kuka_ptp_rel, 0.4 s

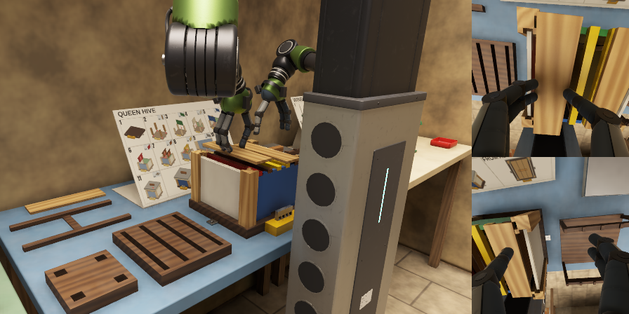R joints 10 -25 124 41 -105 87, 293 -186 214, -1 1 -100, 2 -100 -1, 118, tips 0 -68 146, 12 67 147, -12 67 147. L joints -42 -31 126 29 -69 129, 224 30 207, 1 2 -100, 3 -100 -2, 38, tips 0 29 145, 12 -27 147, -12 -27 146. Torso joints 815. Base. Camera -465 643 455, 71 -64 -29, -66 -75 3

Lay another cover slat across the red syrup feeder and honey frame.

R: GRIP(117.4)
L: PTP_REL {A1 0.27, A2 0.05, A3 -0.16, A4 0.49, A5 -0.11, A6 -0.23}
L: GRIP(23.4)
